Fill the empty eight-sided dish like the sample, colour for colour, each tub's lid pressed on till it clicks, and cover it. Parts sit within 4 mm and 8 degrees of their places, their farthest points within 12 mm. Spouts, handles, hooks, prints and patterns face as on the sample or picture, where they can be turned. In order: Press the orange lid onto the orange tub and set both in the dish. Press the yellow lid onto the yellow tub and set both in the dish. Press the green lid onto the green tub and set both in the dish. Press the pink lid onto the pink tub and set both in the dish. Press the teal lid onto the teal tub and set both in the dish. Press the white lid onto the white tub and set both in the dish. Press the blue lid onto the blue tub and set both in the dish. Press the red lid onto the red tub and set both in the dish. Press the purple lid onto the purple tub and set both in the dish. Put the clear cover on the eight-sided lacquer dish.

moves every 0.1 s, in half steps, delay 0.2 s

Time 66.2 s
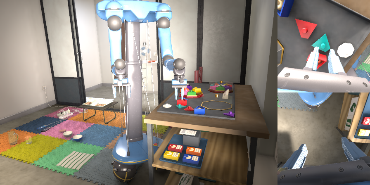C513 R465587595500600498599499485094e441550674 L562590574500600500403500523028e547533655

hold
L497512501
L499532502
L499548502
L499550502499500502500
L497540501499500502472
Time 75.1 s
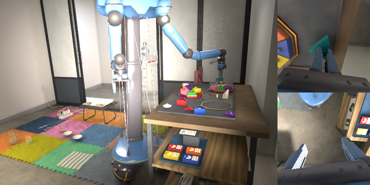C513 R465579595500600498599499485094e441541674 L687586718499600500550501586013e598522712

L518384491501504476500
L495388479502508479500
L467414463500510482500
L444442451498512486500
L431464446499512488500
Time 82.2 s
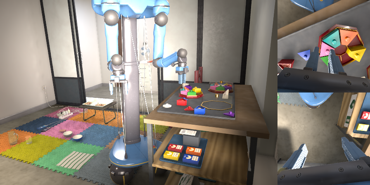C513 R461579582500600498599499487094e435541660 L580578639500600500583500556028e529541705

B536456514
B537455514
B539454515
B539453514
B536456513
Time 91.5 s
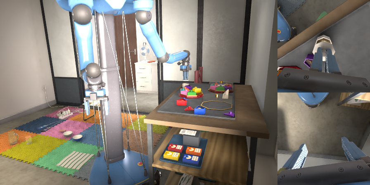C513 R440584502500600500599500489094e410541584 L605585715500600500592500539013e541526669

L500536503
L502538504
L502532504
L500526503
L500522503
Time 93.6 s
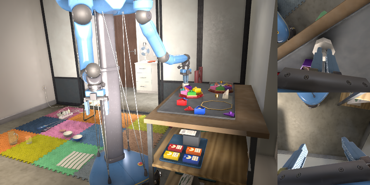C513 R440584502500600500599500489094e410541584 L605594715501600500592499539013e542525670

hold
L499522502
L500512503
hold
L499510504
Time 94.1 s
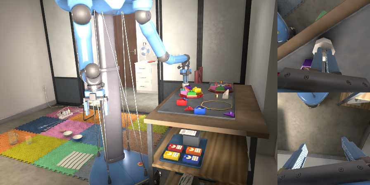C513 R440584502500600500599500489094e410541584 L605594715501600500592499539013e542525670

hold
hold
L500492503
L500472503
L500446500
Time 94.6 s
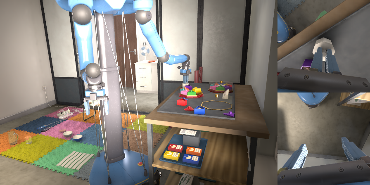C513 R440584502500600500599500489094e410541584 L605594715501600500592499539013e542525670

L498430493
L497440473500506500500
L497466450499510502500
L496488425499514502500
L494500406499516502500
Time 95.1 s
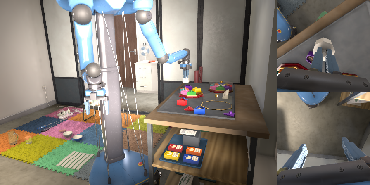C513 R441583502500600500599500489094e410541584 L605581714501600500592499539013e540527667

L492504395499516502500
L489504393500516500500
L489504393498516499500
L491502394497514500500
L492502395497514500500
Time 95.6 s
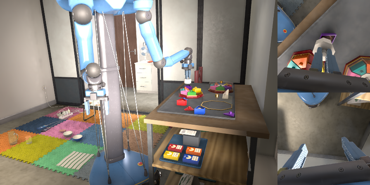C513 R441584502500600500599500489094e410541584 L603578686500600501597500524013e532535652

L494504396497516500500
L494504404499516502500
L493504415499516502500
L495504439498512499500
L498502466498508499500
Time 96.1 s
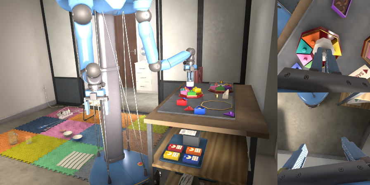C513 R440584502500600500599500489094e410541584 L601578660500600500599500511013e523539641

L498502489
hold
hold
hold
hold
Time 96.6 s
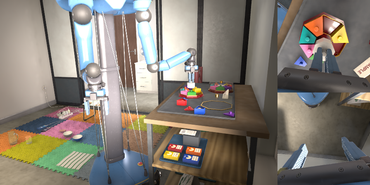C513 R440584502500600500599500489094e410541584 L600578647500600500600500503013e520540638

L499502504
hold
L501500506
hold
hold
hold
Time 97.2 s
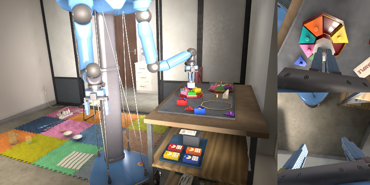C513 R440584502500600500599500489094e410541584 L600577647500600500600500503013e520540638

L499520504499502502500
L499538504
L498546506498502499500
L498546506
L499542504500500500500
L498534503
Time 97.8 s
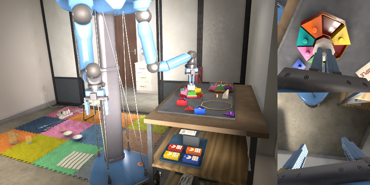C513 R440584502500600500599500489094e410541584 L600584647500600500600500502013e519540638

L499524504
L499516504500500500515
L499510504
L498506506
hold
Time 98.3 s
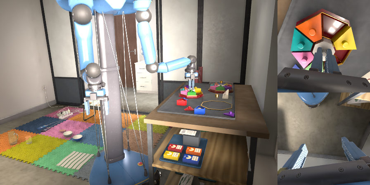C513 R440584502500600500599500489094e410541584 L600592647500600500600500501013e518540638

hold
L499502504
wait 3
L499486504
L497472500499498502500
L492474484499494502500
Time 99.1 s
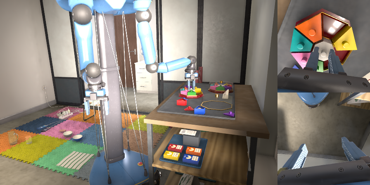C513 R440584502500600500599500489094e410541584 L600592647500600500600500501028e518540638

L484486464500488500500
L473496438500482500500
L461504422499478502500
L450510416497478500500
L443512419498478499500
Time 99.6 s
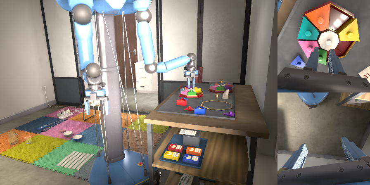C513 R441584502500600500599500489094e410541584 L597587638500600500599500510028e514541636

L440512426499478502500
L442510440499478502500
L457508461497482500500
L473508480497488500500
L488506493
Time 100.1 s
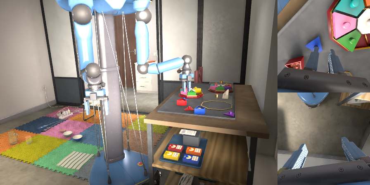C513 R440584502500600500599500489094e410541584 L584588617500600501596500529028e500541635

L498504503
hold
hold
hold
L500504507500498500500
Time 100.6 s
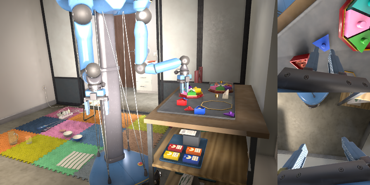C513 R440584502500600500599500489094e410541584 L579589612500600500593500536028e497541636

L500516507
L499538504
L499552504
L498554506
L498544506500500500472
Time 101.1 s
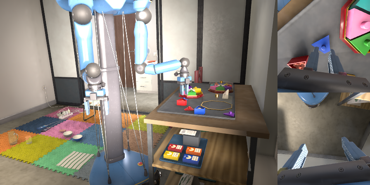C513 R440584502500600500599500489094e410541584 L579594612500600500593500537028e496541636

L498526506
L501512506
hold
hold
hold
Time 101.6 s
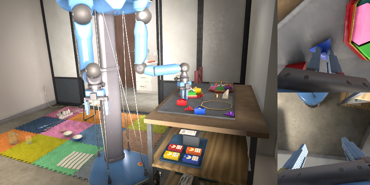C513 R440584502500600500599500489094e410541584 L579602612500600500593500537015e496541636

hold
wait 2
L498488506
L498468506
L499450504
L500438500
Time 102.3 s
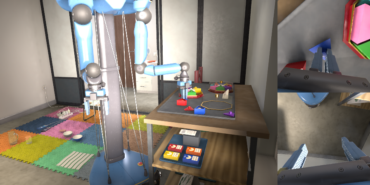C513 R440584502500600500599500489094e410541584 L579599612500600500593500537013e496541636

L505442484499502502500
L506456465499504502500
L509478440500504500500
L511496421500504500500
L512502409497506500500
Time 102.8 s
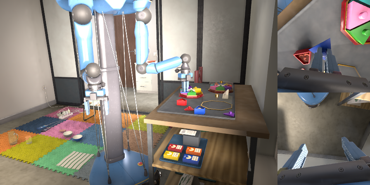C513 R440584502500600500599500489094e410541584 L580585605500600500594500535013e499541636

L513504405497506500500
L513504405
L513502405497504500500
L511502404497506500500
L513498405498504499500
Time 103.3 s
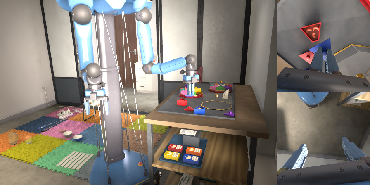C513 R440584502500600500599500489094e410541584 L583585582500600501595500532013e511541630

L515492402497504498500
L518488401495504496500
L519486407495506496500
L516482417494506495500
L515478439
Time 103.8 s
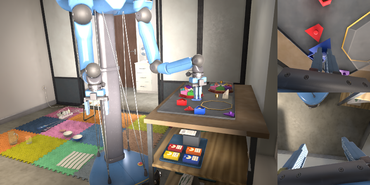C513 R440584502500600500599500489094e410541584 L587584552500600500596500527013e524537616

L514474461490502493500
L512472477
hold
hold
hold
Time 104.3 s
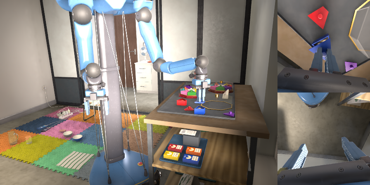C513 R440584502500600500599500489094e410541584 L588585541499600500597501524013e529534608

hold
hold
L514468488
hold
hold
L511472488
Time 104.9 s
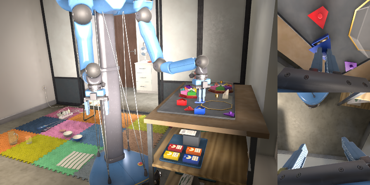C513 R440584502500600500599500489094e410541584 L588584541500600500597501524013e529533608

hold
L511474488
L512486487
L513502485491500491500
L513504485
L513498485
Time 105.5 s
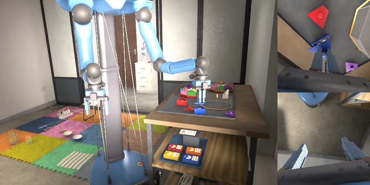C513 R440584502500600500599500489094e410541584 L588587541500600500597501524013e529533607

L515490486
L516482485490500490500
L516474485
hold
L517468483
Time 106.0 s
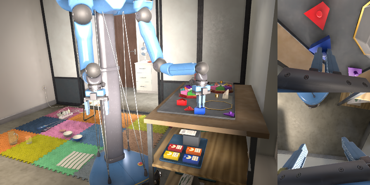C513 R440584502500600500599500489094e410541584 L588594541500600500597500524013e529533607

hold
hold
L519478481
L520486480
L519486481
hold
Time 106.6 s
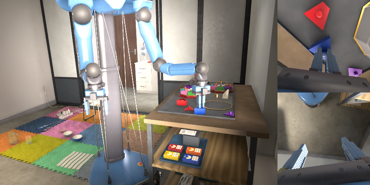C513 R440584502500600500599500489094e410541584 L588594541500600500597500524013e529533607

L520476480
L519468481
hold
hold
hold
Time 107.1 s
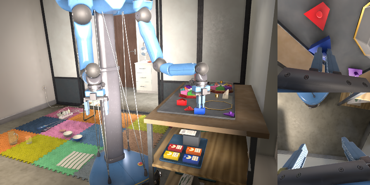C513 R440584502500600500599500489094e410541584 L588594541500600501597500524013e529533607

L519468481
L519464481
L517452483
L516434485
L514412488490500493500
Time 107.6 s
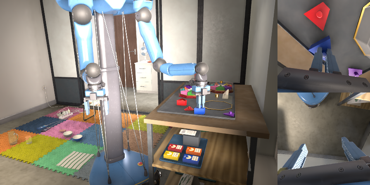C513 R440584502500600500599500489094e410541584 L588594541500600501597500524013e529533607

L512400497
L514410518493508492500
L515432541495516494500
L517460565495522494500
L519482586496524495500
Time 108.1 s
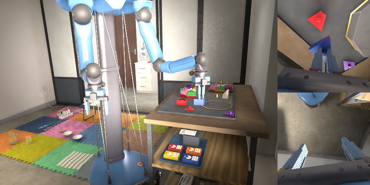C513 R440584502500600500599500489094e410541584 L588580545499600501598501520013e529534609

L517494599497524498500
L515498605498524499500
L514498607501526498500
L514500607501526498500
L512502608500526500500
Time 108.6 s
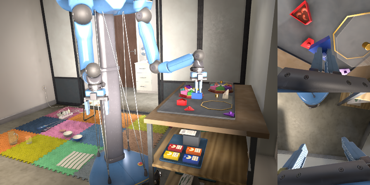C513 R441583502500600500599500489094e410541584 L591578570499600500600501497013e524538621

L513506611500526500500
L514504609500526500500
L512504608502526501500
L511504610502526501500
L513506611503526500500
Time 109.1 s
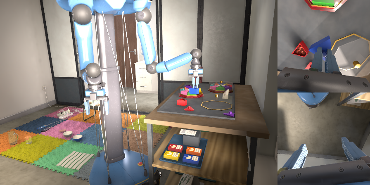C513 R440584502500600500599500489094e410541584 L595577598500600499596500472013e518540630

L513504611501526498500
L512504608500526500500
L514504609502526501500
L513504611502526501500
L513504611500526500500
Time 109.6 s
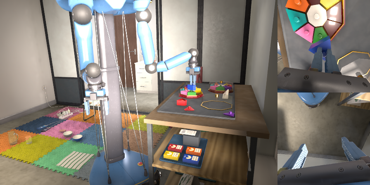C513 R440584502500600500599500489094e410541584 L598577627501600499586499449013e516541634

L514504607500524500500
L512504598502524501500
L512502588502526501500
L508502563502522501500
L504502538500514500500
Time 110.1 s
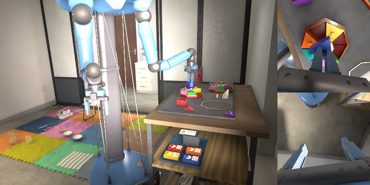C513 R440584502500600500599500489094e410541584 L601578654500600500572500430013e522539640

L501502518
L501502508500502500500
hold
hold
hold
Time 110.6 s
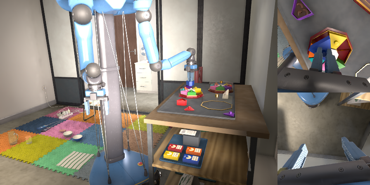C513 R440584502500600500599500489094e410541584 L602578661500600500565500424013e525539643

hold
L498502506
L498504506
hold
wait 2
L499520504
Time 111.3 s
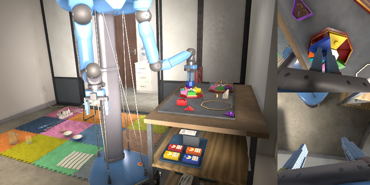C513 R440584502500600500599500489094e410541584 L602578661500600500565500424013e525539642

L499538504
L499546504
L499546504
L499542504
L499534504
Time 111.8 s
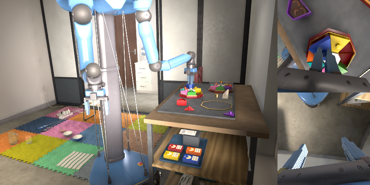C513 R440584502500600500599500489094e410541584 L602584661500600500565500424013e524539642

L499524504
L499516504500500500515
L499510504
L499506504
hold
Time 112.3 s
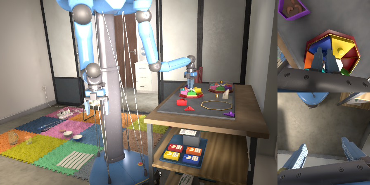C513 R440584502500600500599500489094e410541584 L603593661500600500565500424013e523539642

hold
hold
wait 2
L498486503
L496470499
L493472482500490500500
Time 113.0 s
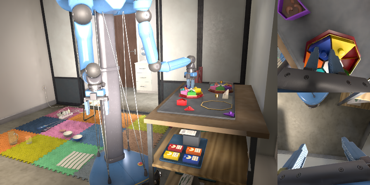C513 R440584502500600500599500489094e410541584 L603593661500600500565500424028e523539642

L487484461499480502500
L481494434499474502500
L477502413500468500500
L472504403500466500500
L469504400497466500500
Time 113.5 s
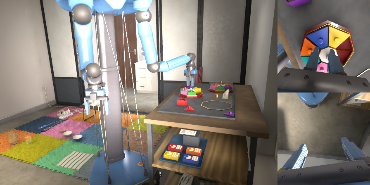C513 R440584502500600500599500489094e410541584 L601587654500600500572500431028e519540639

L469506400497466500500
L470506399497466500500
L470506396497466500500
L470508396499466502500
L470508396499466502500
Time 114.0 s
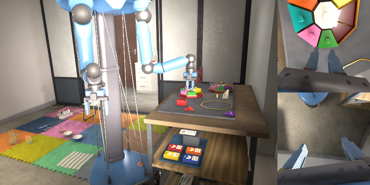C513 R440584502500600500599500489094e410541584 L592587623500600500592500460028e509541634

L471508397498466499500
L471508397498466499500
L471506397497466500500
L472506396497466500500
L472506396497466500500
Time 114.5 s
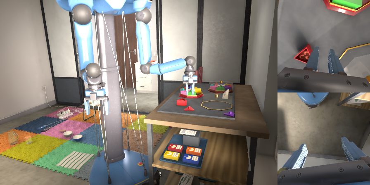C513 R440584502500600500599500489094e410541584 L584589594500600501600500491028e507541633

L473504401497466500500
L477504413499468502500
L482504437499474502500
L490502463497480500500
L495502486
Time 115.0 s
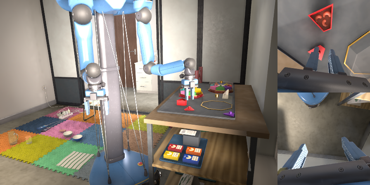C513 R440584502500600500599500489094e410541584 L577589567500600501597500523028e513541626

L498502499
hold
hold
L500502503500498500500
hold
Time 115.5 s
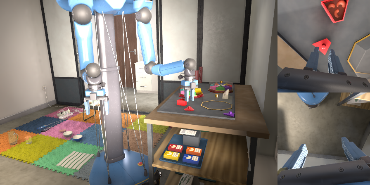C513 R440584502500600500599500489094e410541584 L576589561500600500595500532028e515540624

L500514503
L500536503
L500548503498500499500
L500550503
L500540503498500499472
